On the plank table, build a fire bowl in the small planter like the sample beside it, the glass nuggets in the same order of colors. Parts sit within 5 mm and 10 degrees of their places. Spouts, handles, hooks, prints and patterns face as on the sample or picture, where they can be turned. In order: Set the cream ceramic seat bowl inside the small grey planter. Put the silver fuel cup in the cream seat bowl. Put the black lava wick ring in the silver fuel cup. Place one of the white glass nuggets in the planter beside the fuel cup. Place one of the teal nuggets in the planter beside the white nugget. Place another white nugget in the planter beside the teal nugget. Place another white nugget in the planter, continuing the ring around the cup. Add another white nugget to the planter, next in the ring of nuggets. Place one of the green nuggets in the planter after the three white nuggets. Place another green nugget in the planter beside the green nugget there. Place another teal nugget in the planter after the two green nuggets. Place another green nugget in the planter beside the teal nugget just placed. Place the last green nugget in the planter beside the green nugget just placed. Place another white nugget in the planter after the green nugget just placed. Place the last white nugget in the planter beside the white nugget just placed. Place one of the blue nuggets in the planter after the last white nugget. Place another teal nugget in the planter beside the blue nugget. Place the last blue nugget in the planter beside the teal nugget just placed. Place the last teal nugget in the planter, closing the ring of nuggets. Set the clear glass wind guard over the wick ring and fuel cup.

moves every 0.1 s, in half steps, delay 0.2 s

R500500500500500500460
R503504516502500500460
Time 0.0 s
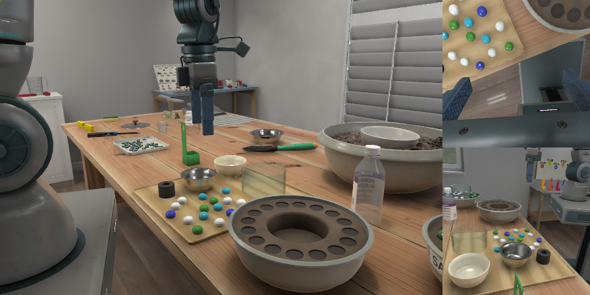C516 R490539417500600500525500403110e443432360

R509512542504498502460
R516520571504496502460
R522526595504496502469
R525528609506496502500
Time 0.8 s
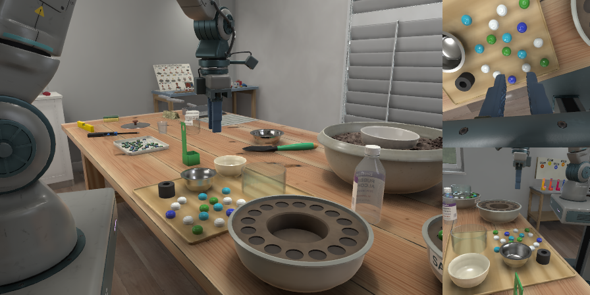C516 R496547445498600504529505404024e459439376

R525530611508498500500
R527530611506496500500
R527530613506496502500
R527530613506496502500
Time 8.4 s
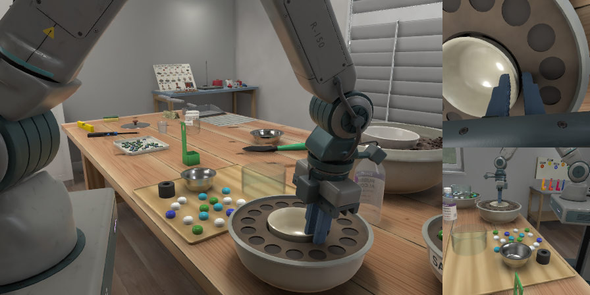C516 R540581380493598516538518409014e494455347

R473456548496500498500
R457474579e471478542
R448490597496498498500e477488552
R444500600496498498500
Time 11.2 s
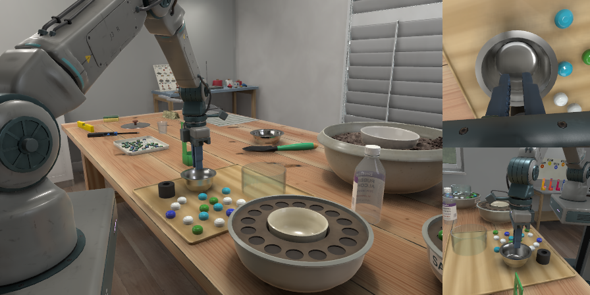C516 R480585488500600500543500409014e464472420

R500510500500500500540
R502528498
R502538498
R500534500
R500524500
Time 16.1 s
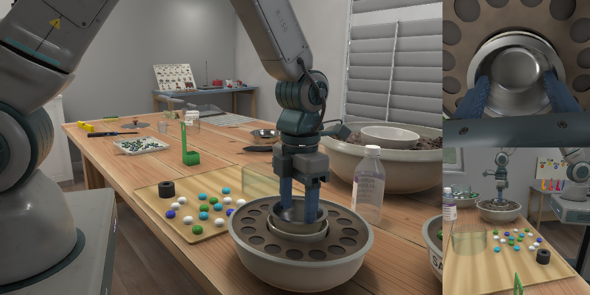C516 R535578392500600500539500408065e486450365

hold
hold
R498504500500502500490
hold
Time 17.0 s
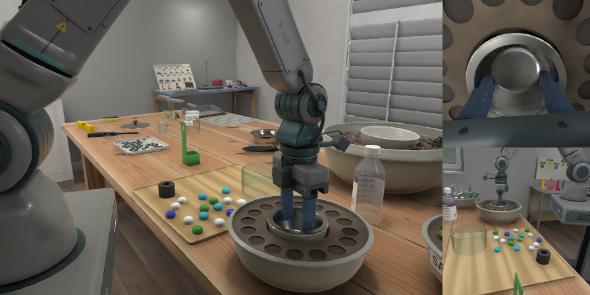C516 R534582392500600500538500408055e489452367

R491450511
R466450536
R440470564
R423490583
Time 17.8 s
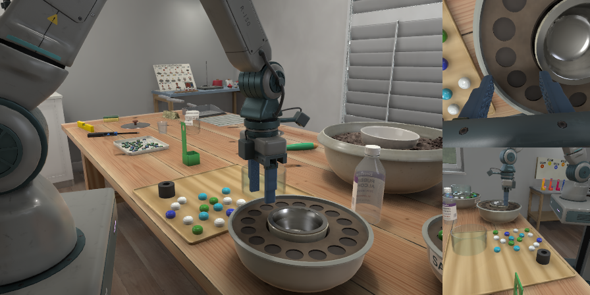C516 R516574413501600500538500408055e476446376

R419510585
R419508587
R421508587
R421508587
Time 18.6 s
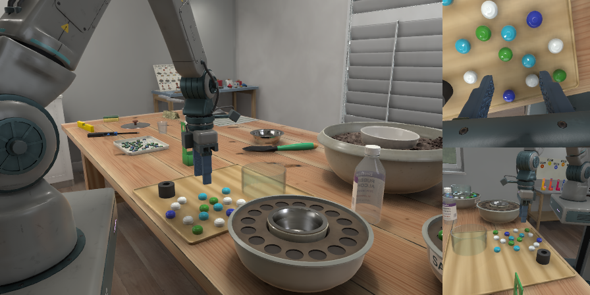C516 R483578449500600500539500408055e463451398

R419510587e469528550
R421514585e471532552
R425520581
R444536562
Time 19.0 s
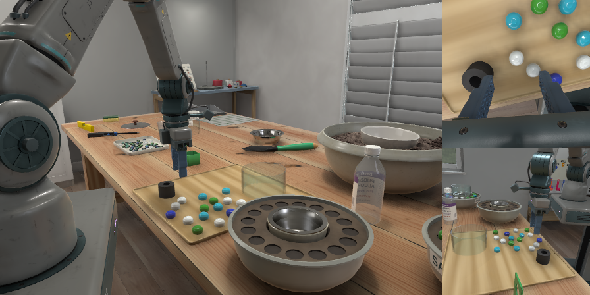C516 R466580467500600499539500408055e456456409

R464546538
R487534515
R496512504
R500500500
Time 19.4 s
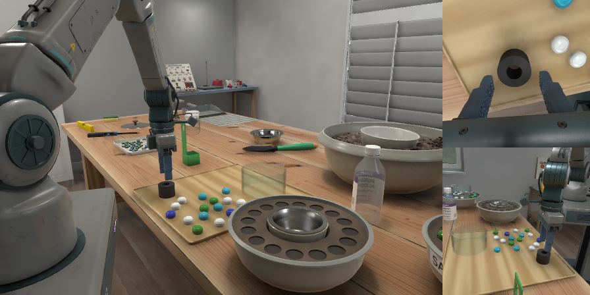C516 R457588476500600499539499408055e452464418

hold
R500502500500500500503
R500518498
R500536498
R500540500
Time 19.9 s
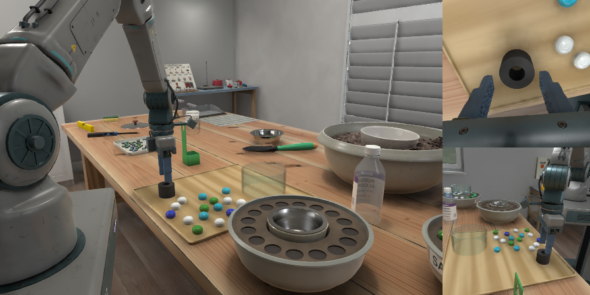C516 R457588476500600500539500408058e452464418

R500532500
hold
R502506500
R502500500
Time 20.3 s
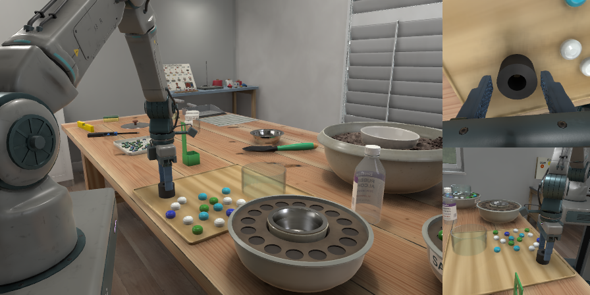C516 R457595476500600500539500408058e453468421

hold
R500500498500500500460
R500498500500500500460
R500498500500500500460
hold
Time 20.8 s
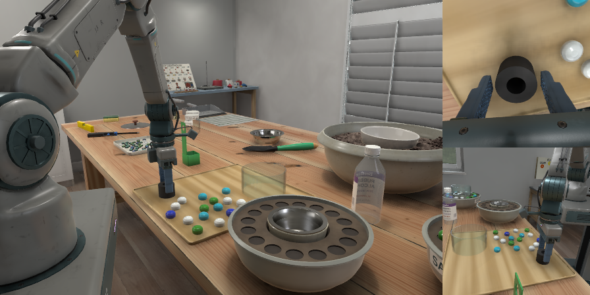C516 R458596476500600500539500408058e453468421

hold
R500500500500500500490
R500500500500500500490
R500500500500500500490
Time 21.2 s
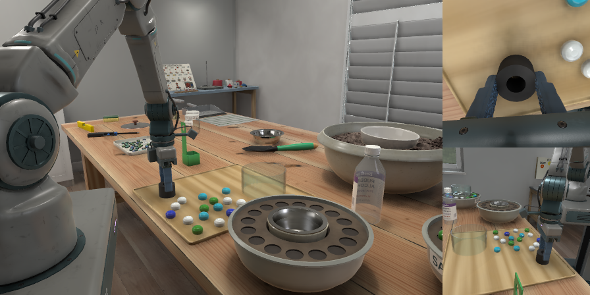C516 R458596476500600500539500408043e453468421

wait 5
R504476496
R509450489
R532434466
R553438443
R570450426
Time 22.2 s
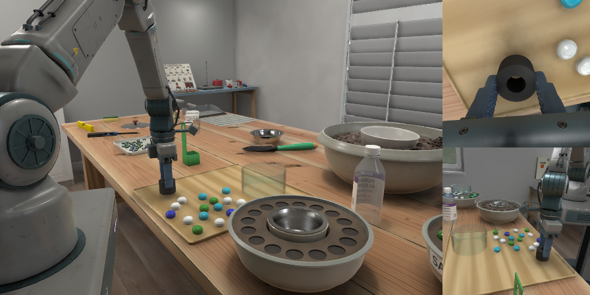C516 R458591475500600500539500408043e453465419

R575464419
R579476415
R579478415
R579478415
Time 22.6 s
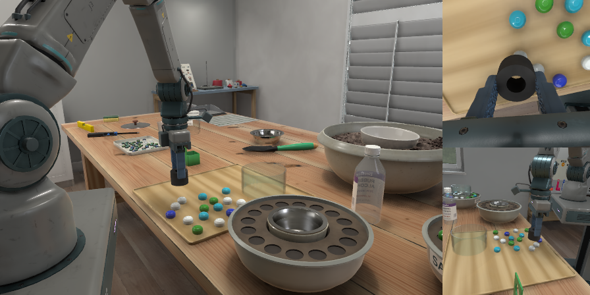C516 R471581461500600500539500408043e458455406

R579478415
R579478415
R577478415
R577478415
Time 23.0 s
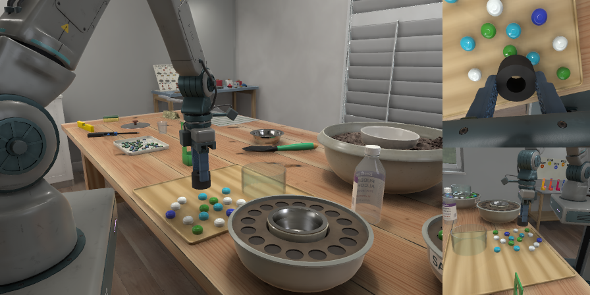C516 R487576444500600500539500408043e465449393

R579478415
R579478417
R579478417
R579478415
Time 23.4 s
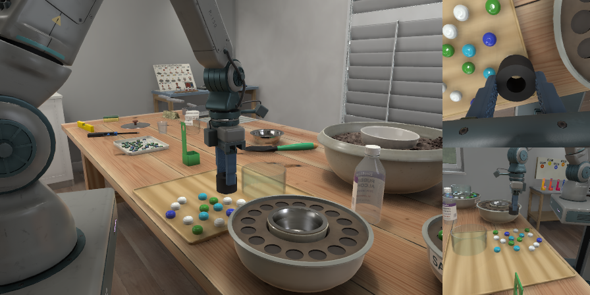C516 R504572426500600500539500408043e470445381

R579480415
R579484415
R577494417
R566524428
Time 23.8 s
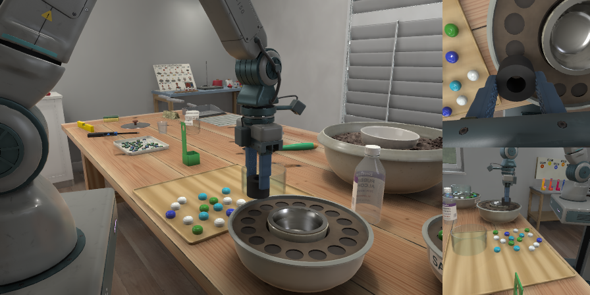C516 R522567406500600500539500408043e475444369

R551554445
R530570468
R511566489
R500540500
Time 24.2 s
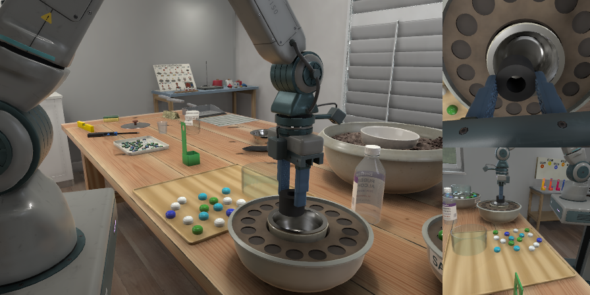C516 R534574393499600500539500408043e485449366

R498514502
R500500500
hold
R500502500
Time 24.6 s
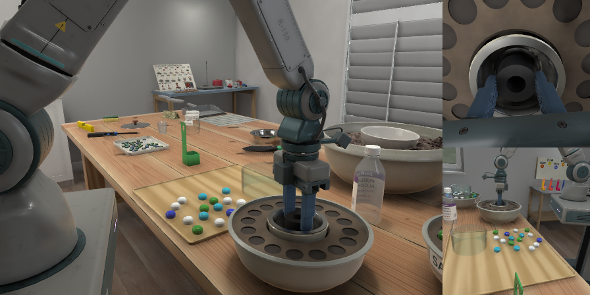C516 R535581392500600500539500408043e488452367

R498508498
R498516498
R498516500
R498512500
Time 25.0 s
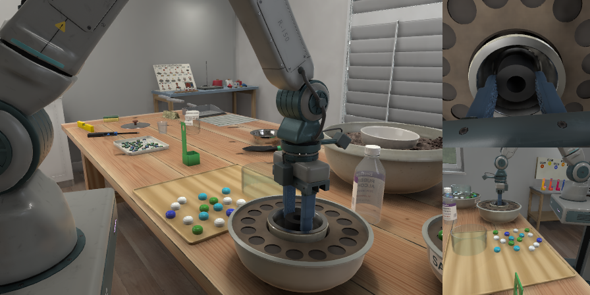C516 R535582392500600500539500408043e489453368

R500506500
hold
hold
R500504500500500500512
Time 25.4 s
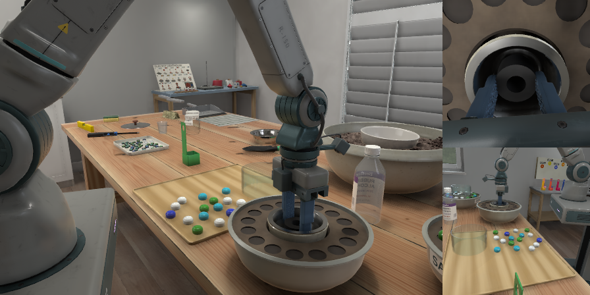C516 R534584392500600500539500408043e490453368

hold
hold
hold
hold
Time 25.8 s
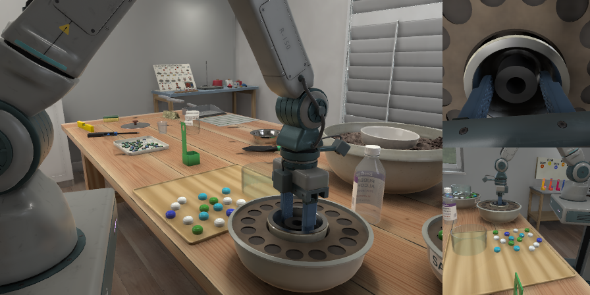C516 R534584392500600500539500408055e490454368

hold
R500492500
R500482500
R500470500
R500464500
R500470500
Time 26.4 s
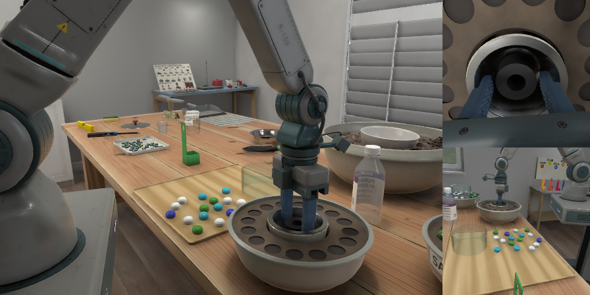C516 R534581392500600500539500408055e488452367

hold
hold
hold
R500482500500494500478
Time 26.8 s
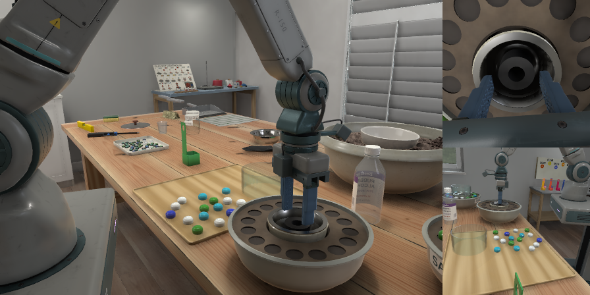C516 R534577392500600500539500408055e486450366

R496462504500486500500
R479450519500474498500
R462452536500464500500
R447468551500460500500
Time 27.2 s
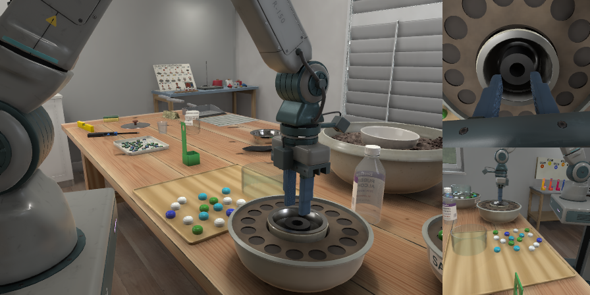C516 R534572393500600500545500411033e484448365

R440486560500460500500
R434502566500458500500
R434508566500460500500
R436514564500460500500
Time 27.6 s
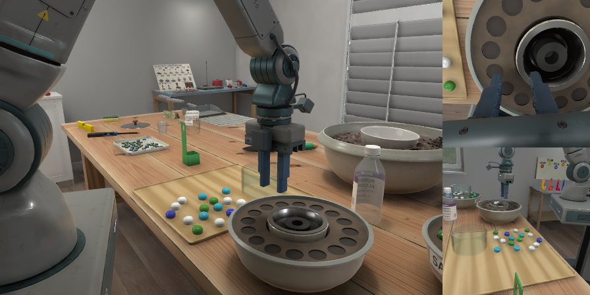C516 R521567406500600500571500430033e475443367

R436520562500460502500
R440532560500460502500
R443540558500460500500
R447552551500460500500
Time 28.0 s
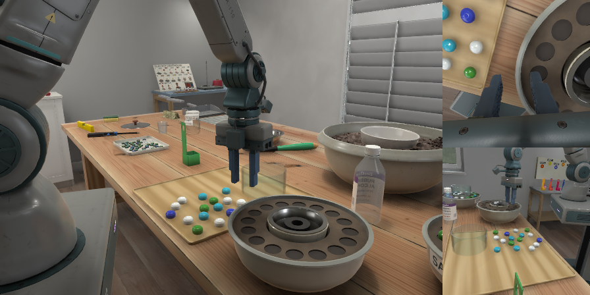C516 R509570417500600500586500450033e474444372

R453562545502460500500
R466576534502460500500
R477580523500460500500
R487570513500464500500
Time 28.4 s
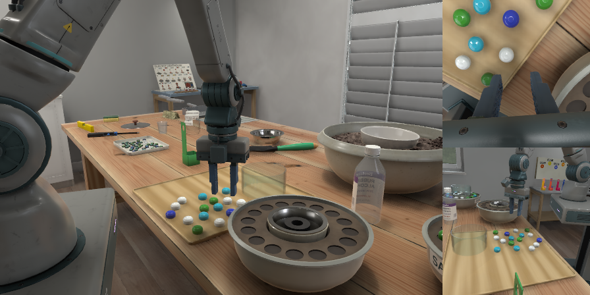C516 R499584428500600500598500480033e479451384

R494554504500470500500
R498530500
R500510500500494500500
hold
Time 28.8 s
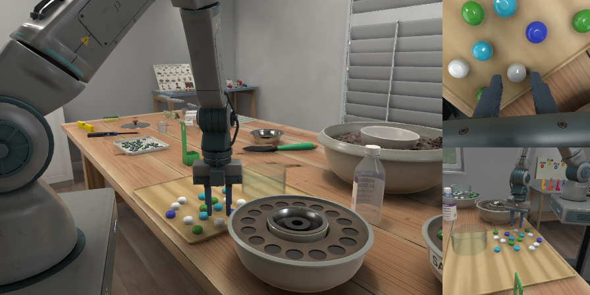C516 R497595430500600500600500501033e483458391

hold
hold
hold
R502512498
R502522498
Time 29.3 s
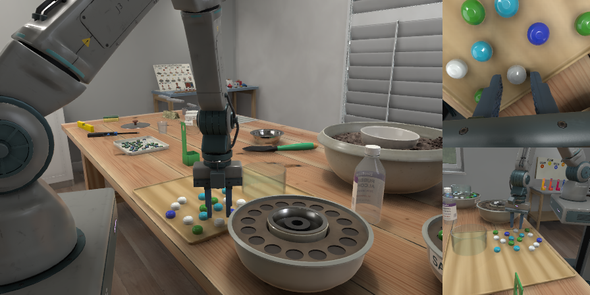C516 R497596430500600500600500501033e484459391

R500524498
R500518500
R500510500
hold
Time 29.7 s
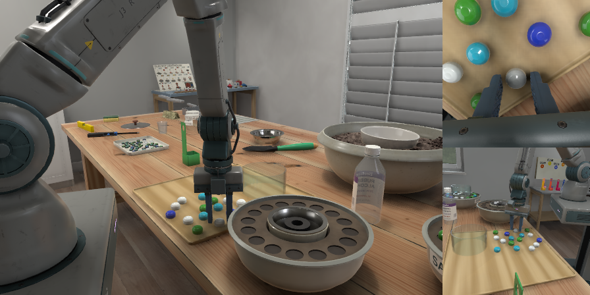C516 R497600429500600500600500501033e485461394

hold
hold
R500500500500500500467
hold
hold
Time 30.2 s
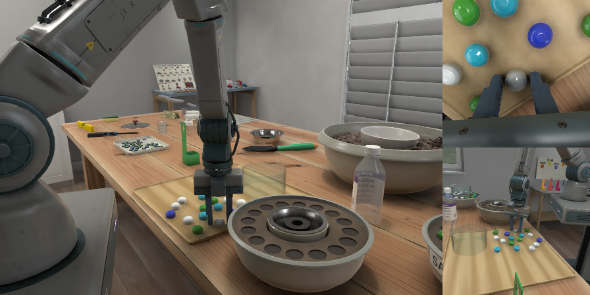C516 R497600429500600500600500501031e485462394

hold
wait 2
R502476500
R504450498e496470460
R513422491
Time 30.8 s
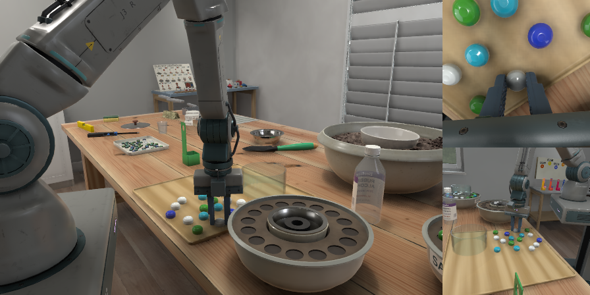C516 R497599429500600500600500501023e485461393

R529412482
R547412475500498500500
R564422466
R578438459
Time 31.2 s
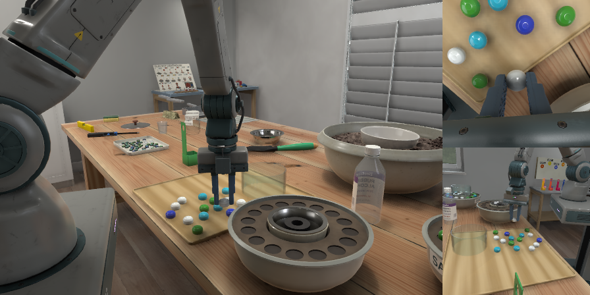C516 R502582426500600500600500502023e482452379

R583452453
R589464450
R591470450500498500500
R593478448
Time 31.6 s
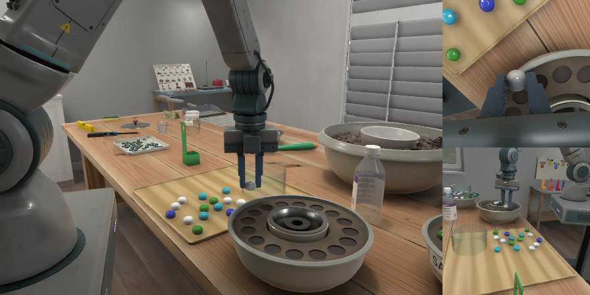C516 R519571417500600500600500502023e484449367

R595484446
R595490446
R595496448
R593512450500498500500
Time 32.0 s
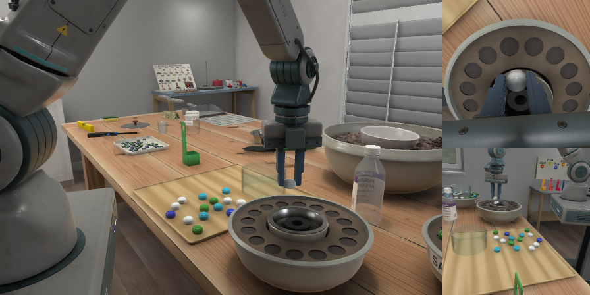C516 R536568408500600500600500503023e488451361

R587528453
R566550464
R541564477
R517560491
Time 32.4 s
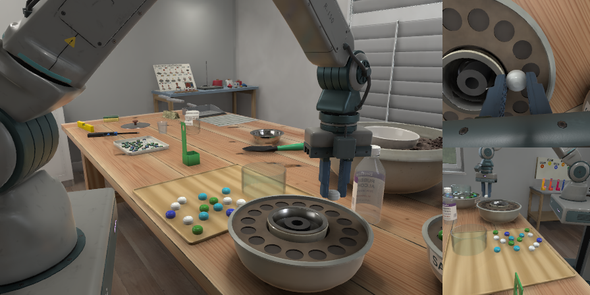C516 R556573397499600500600501504023e500460355

R506540498
R500518500
hold
R500500500
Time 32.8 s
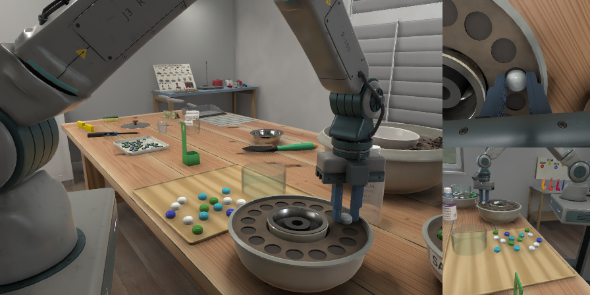C516 R558582396500600500600500504023e505465356

hold
R500500500500500500510
hold
hold
hold
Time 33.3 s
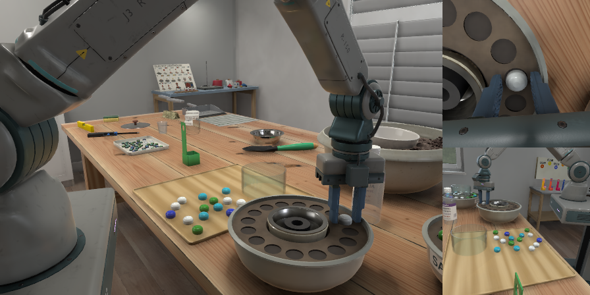C516 R558582396500600500600500504033e505466356

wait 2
R496474502
R487450509500504500500
R457442525500506498500
R426454543500508500500
R407476556500508500500
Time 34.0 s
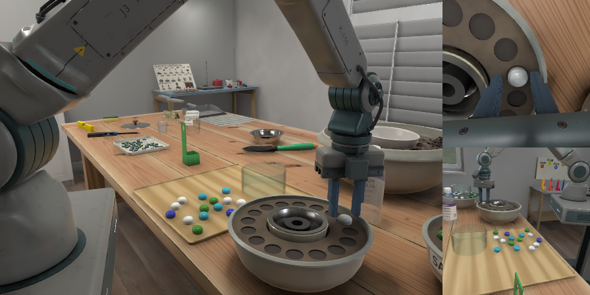C516 R556575397500600500600500502033e500460356

R402496560500508500500
R400514560500508500500
R400518560500508502500
R399520558500508502500
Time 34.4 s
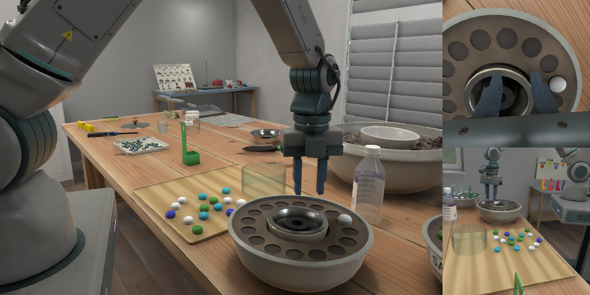C516 R538572408501600500600499497033e490453364

R401520558500508500500
R401522558500508500500
R401522558500508502500
R401526558500508502500
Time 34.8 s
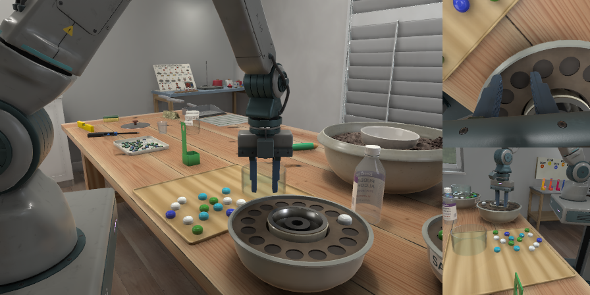C516 R517576420501600500600499491033e484450374

R403532556500510500500
R409546554500510500500
R421560547500508500500
R444568532500506502500
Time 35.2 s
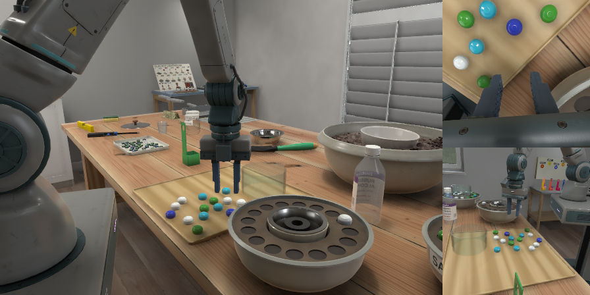C516 R499581431500600500599500485033e479451383

R469564518502506500500
R490540507502504500500
hold
R502500500
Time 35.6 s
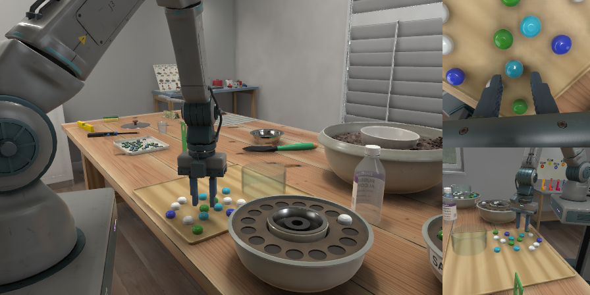C516 R487594438500600500598500480033e477458397

hold
R500502500
R500510498
R500520498
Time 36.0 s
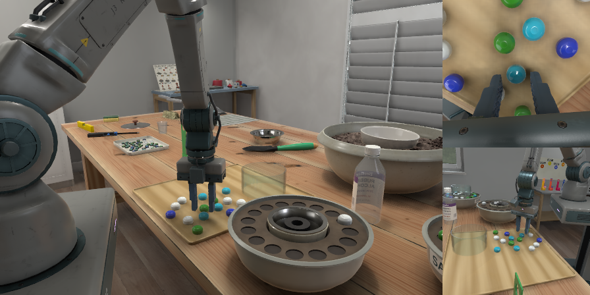C516 R487596438500600500598500479033e477459399

R500524500
R500520500
hold
hold
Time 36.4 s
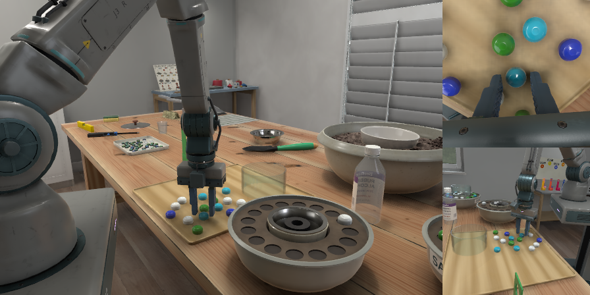C516 R487599438500600500598500479033e478461401

R500500500
hold
R500500500500500500467
hold
hold
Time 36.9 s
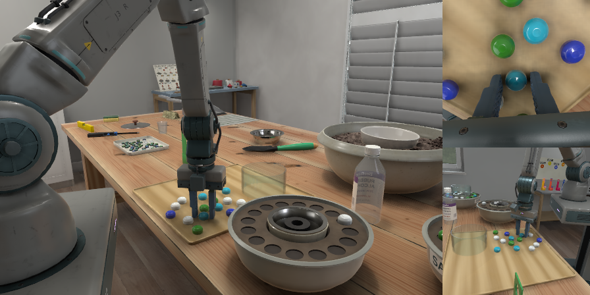C516 R487600438500600500598500479033e478462402

hold
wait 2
R502476498
R506450496
R523426483500502500500
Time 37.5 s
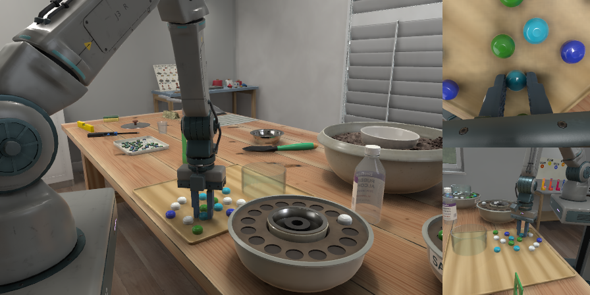C516 R487599438500600500598500479024e478461401

R542418469
R561424456
R573438447
R581452441500502500500
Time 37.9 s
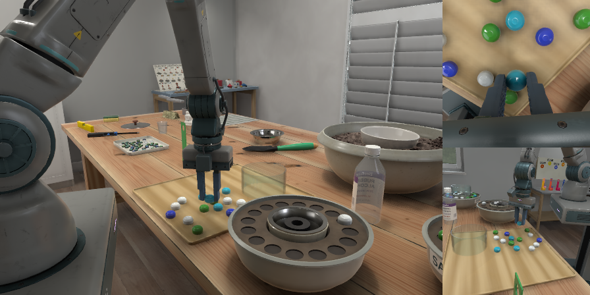C516 R495583432500600500598500479024e477451386

R584460439
R586466437500502500500
R588472436
R588474436498502500500
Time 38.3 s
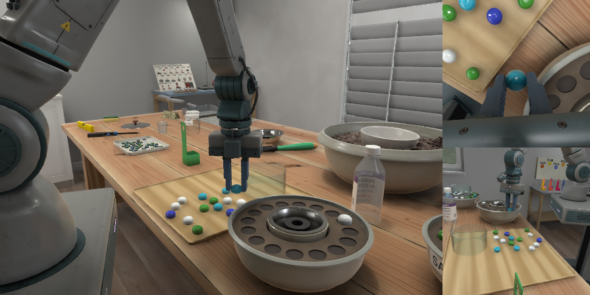C516 R509575422500600501597500478024e479448376

R588476436
R588478436500502500500
R588480434
R588484434500502498500
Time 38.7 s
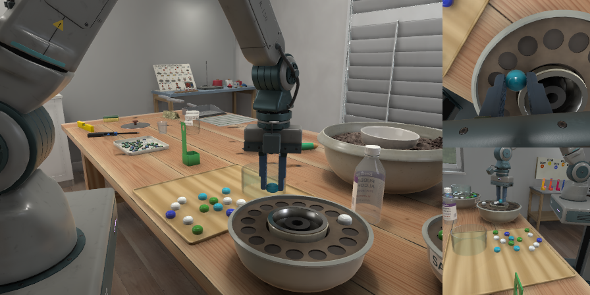C516 R528570409500600500597500477024e484448366

R588490434
R588506436
R584524439500502500500
R563552454
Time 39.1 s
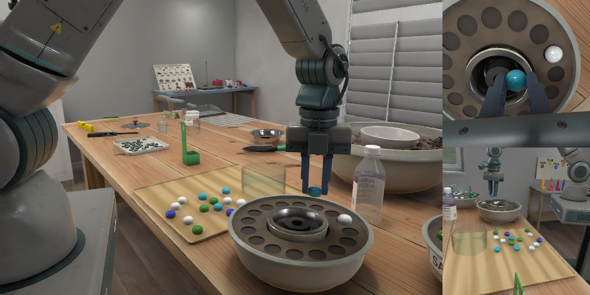C516 R546567395500600500597500476024e489451358

R538568472
R517560487
R506540498
R500518502e510512497
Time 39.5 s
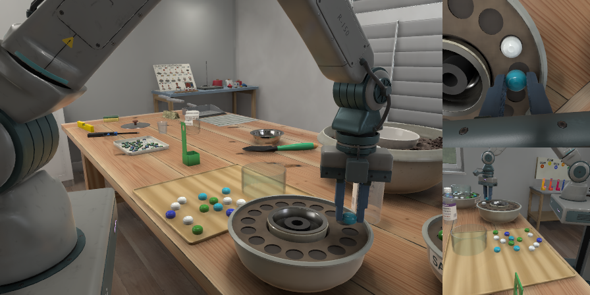C516 R557578386500600500597500475024e499460354

hold
R500500498500502500500
hold
hold
